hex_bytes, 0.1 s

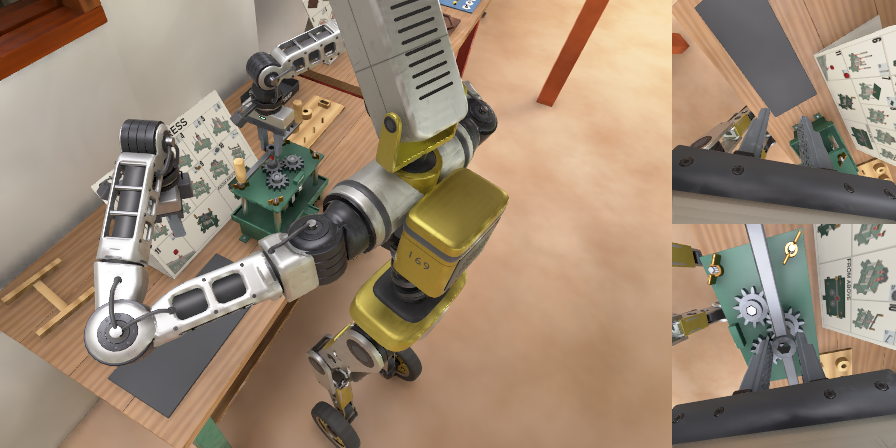R -122 723 795, 0 100 0, -89 0 47, 29. L -273 669 512, 0 100 0, -29 0 96, 34. Base. Camera 975, 4 79 61, 100 -5 0

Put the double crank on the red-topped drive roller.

802805808800800800FFF800800800800800800B02800800800
